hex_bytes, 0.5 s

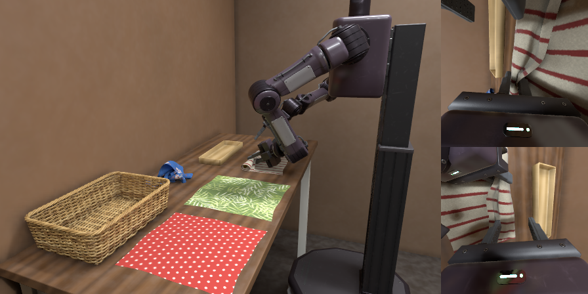R 183 407 1420, -61 79 10, -73 -60 32, 60. L 126 463 1337, -75 47 47, 43 88 -19, 15. Base. Camera 489, -1 29 96, 100 3 0

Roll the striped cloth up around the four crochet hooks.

7C78A6888B147E98676B6800800800800800800E2B800800800
